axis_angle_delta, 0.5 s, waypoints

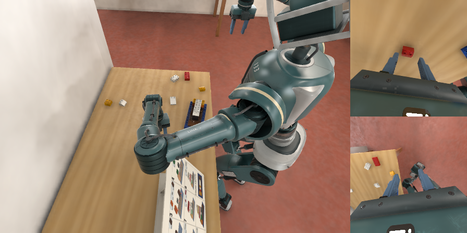R 360 -299 308, 1 0 -100, -72 -70 0, 50. L 354 329 43, -16 10 -98, -57 -82 1, 52. Base. Camera 1 650 815, 38 -48 -79, -77 -64 2

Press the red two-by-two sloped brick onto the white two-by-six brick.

right position: 0.0 0.0 0.0
left position: 0.1 0.4 -2.0
base: 0.0 0.0 0.0
